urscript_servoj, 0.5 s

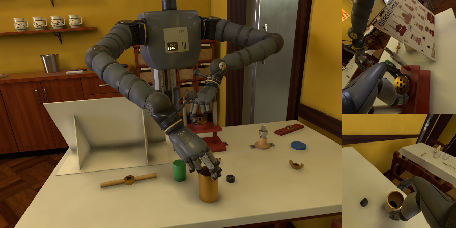R joints 74 33 -99 60 -86 26 -156, 701 -175 104, -4 37 -93, 99 11 0, 67, tips 15 6 125, 23 88 126, 6 88 125, -10 40 66, -22 40 60. L joints 74 29 -102 114 50 -44 32, 408 -36 129, -1 -1 -100, -40 91 0, 51, tips 16 -12 124, 24 -79 125, 6 -78 125, -10 -43 56, -22 -42 51. Torso joints 740. Camera 1201 -457 465, -89 33 -33, 37 93 -6
servoj([1.2888, 0.5830, -1.7274, 1.0449, -1.5033, 0.4503, -2.7189]) # right
rq_move(76) # right
set_thumb([0.015, 0.006, 0.125]) # right
set_index([0.023, 0.088, 0.126]) # right
set_middle([0.006, 0.088, 0.125]) # right
set_ring([-0.010, 0.040, 0.066]) # right
set_little([-0.022, 0.040, 0.060]) # right
servoj([1.2901, 0.5104, -1.7790, 1.9903, 0.8801, -0.7744, 0.5563]) # left
rq_move(119) # left
set_thumb([0.016, -0.012, 0.124]) # left
set_index([0.024, -0.079, 0.125]) # left
set_middle([0.006, -0.078, 0.125]) # left
set_ring([-0.010, -0.043, 0.056]) # left
set_little([-0.022, -0.042, 0.051]) # left
set_torso([0.740])

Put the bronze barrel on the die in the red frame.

servoj([1.2514, 0.5595, -1.7183, 1.0049, -1.4948, 0.4249, -2.7481]) # right
rq_move(110) # right
set_thumb([0.015, 0.010, 0.125]) # right
set_index([0.023, 0.082, 0.126]) # right
set_middle([0.006, 0.078, 0.125]) # right
set_little([-0.021, 0.039, 0.059]) # right
servoj([1.2929, 0.5096, -1.7809, 1.9876, 0.8879, -0.7710, 0.5486]) # left
rq_move(98) # left
set_thumb([0.016, -0.010, 0.124]) # left
set_index([0.024, -0.083, 0.125]) # left
set_middle([0.006, -0.084, 0.125]) # left
set_ring([-0.010, -0.041, 0.060]) # left
set_little([-0.022, -0.040, 0.055]) # left
